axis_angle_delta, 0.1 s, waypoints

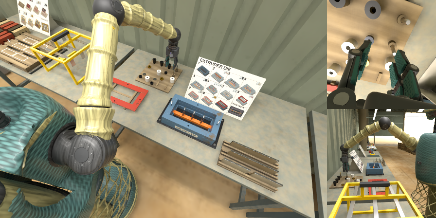R 877 -350 116, -1 0 -100, -22 -98 1, 49. Base. Camera -53 -472 863, 57 9 -82, 23 -97 5

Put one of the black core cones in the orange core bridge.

position: 7.3 2.1 -0.9; rotation: -0.85 -0.45 0.28 0.6; gripper: 5.2
base: 0.0 0.0 0.0
